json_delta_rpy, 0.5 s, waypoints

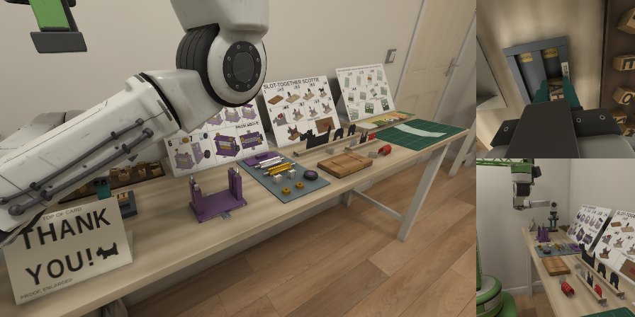R 653 245 35, 1 12 -99, 100 -6 0, 29. Base. Camera 9 172 414, 76 -46 -46, -54 -84 -4

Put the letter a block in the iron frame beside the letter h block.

{"arm": {"position": {"x": 0.1, "y": -0.1, "z": 0.0}, "rotation": {"roll": -0.1, "pitch": -0.1, "yaw": 0.0}, "grip": 0.47}}
